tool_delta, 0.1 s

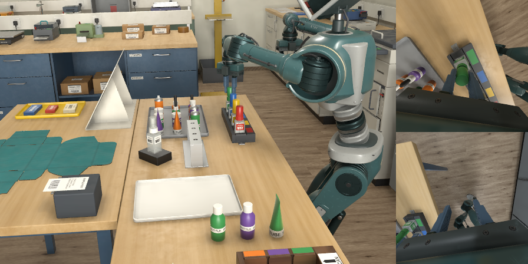R 409 460 2023, 0 100 0, 99 0 15, 52. L 127 525 1857, 0 100 0, 79 0 -61, 27. Base. Camera 650, -1 36 93, 100 2 0

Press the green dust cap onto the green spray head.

R500500500 L500500504500500500474 B500500500
